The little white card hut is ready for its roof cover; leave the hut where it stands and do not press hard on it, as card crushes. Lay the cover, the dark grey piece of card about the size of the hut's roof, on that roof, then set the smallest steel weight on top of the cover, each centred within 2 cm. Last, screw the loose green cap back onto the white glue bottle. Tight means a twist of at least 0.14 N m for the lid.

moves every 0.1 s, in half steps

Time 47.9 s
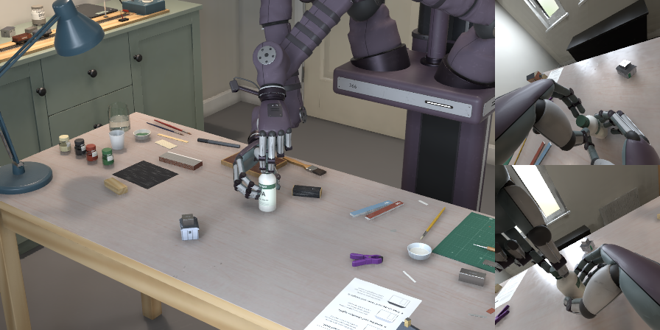C525 R510707662538544418409499458034t515514639i521564641m503564640r487561636l473560621e520600747 L510692662500600500495500600028t515480639i524436641m507437640r491468570l478468562e584590726

L502498499
Lt500495500i500505500m500504500
hold
Lt500496500i500505500m500504500
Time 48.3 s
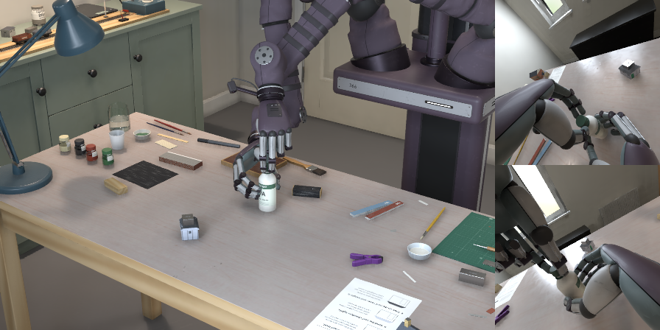C525 R510707662538544418409499458034t515514639i521564641m503564640r487561636l473560621e520600747 L510692662500600499493501600021t515476639i524440641m507440640r491468570l478468562e584591726

Lt500500501i500505500m499500500
Lt500501500i500505500
Lt500499500i500501500m500501500
Lt501489497i499504498m500505498r500500498l500500499
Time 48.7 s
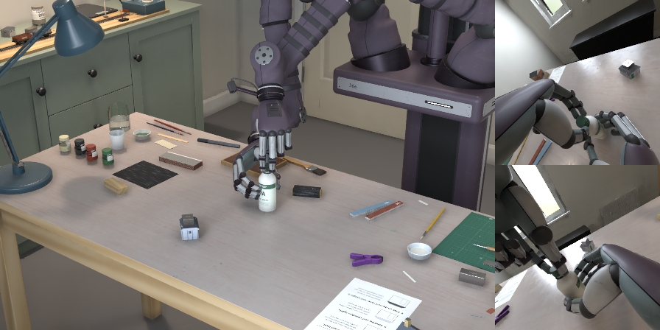C525 R510707662538544418409499458034t515514639i521564641m503564640r487561636l473560621e520600747 L510692662500600499493501600019t515477640i524444641m506440640r491468570l478468562e584591726

Lt502484496i498506497m500507497r500500496l500500497
Lt501484496i498507497m500507497
Lt501483495i498509496m500509496r500499496l500499497
L502498499500502500500t501480494i498510496m500510496r500499496l500499497
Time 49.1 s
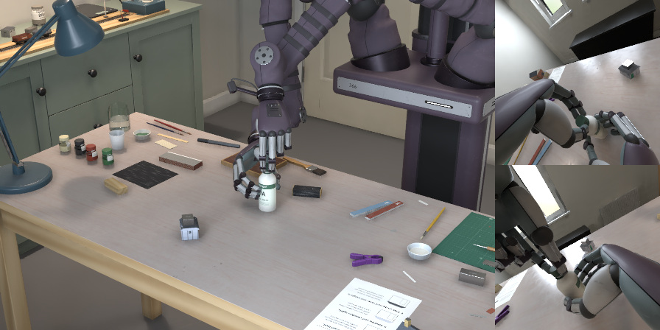C525 R510707662538544418409499458034t515514639i521564641m503564640r487561636l473560621e520600747 L510692662500600499493501600015t515473639i524444640m506442640r491467565l478468559e584591726

L502498499500518500500i498510496l500499497
L502498499500540500500t501479494r500499497l500499497
L502496499500576500500i498510496m499511496r500499497l500499497e528452493
L502496499500604500500t501478493m499511495r500499497l500499497
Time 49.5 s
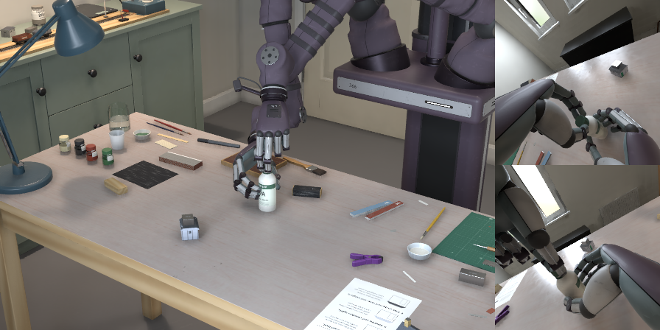C525 R510707662538544418409499458034t515515639i521564641m503564640r487561636l473560621e520600747 L510692662501600499517501599015t515473639i523445640m506442640r491466561l478466555e586587726

L503498498501624502500t502475491i498512495m499512494r500499497
L505498501503630501500t502471490i498513495m500513494r500498498l499499498
L505498501503632501500l499499499
L503498501503632501500e516508431
